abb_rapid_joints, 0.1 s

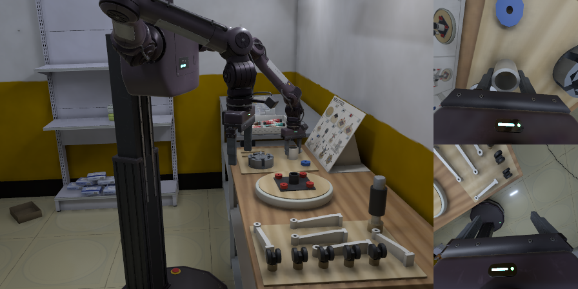R joints -43 126 31 112 -64 17 139, 442 -320 337, 0 0 -100, 0 -100 0, 110. L joints 65 62 -125 53 -35 20 -132, 381 594 41, 0 0 -100, -73 -68 0, 52. Torso joints 849. Base. Camera 797 -1302 693, -38 88 -30, 92 39 -3
T_ROB_R: MoveAbsJ [-43.3,126.4,31.4,111.9,-63.8,17.1,138.6], vmax, fine, tool0;
T_ROB_R: g_MoveTo 110.0;
T_ROB_L: MoveAbsJ [65.3,62.4,-124.7,52.7,-34.7,20.2,-132.2], vmax, fine, tool0;
T_ROB_L: g_MoveTo 52.1;
Set_torso [848.6];
Set_base [0.0,0.0,0.0];

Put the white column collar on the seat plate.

T_ROB_R: MoveAbsJ [-43.2,126.3,31.4,112.0,-63.9,17.1,138.6], vmax, fine, tool0;
T_ROB_L: MoveAbsJ [69.5,65.7,-125.0,57.2,-37.7,18.3,-133.7], vmax, fine, tool0;
T_ROB_L: g_MoveTo 42.1;
Set_base [0.0,-0.2,0.0];
